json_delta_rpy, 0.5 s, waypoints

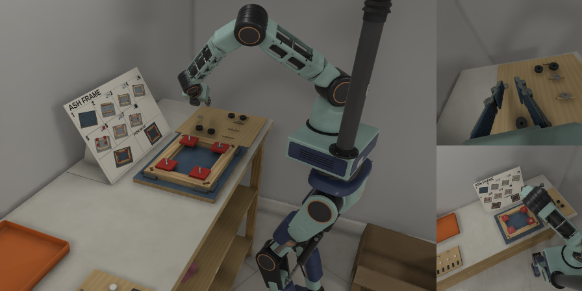R 585 6 101, 34 -71 -62, -91 -42 -1, 30. Base. Camera -371 1191 772, 51 -70 -50, -80 -61 4

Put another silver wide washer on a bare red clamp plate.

{"arm": {"position": {"x": 42.7, "y": -31.5, "z": -39.4}, "rotation": {"roll": -3.2, "pitch": -0.8, "yaw": 6.0}}, "base": {"forward": -0.1, "left": 0.1, "turn_left": 0.0}}
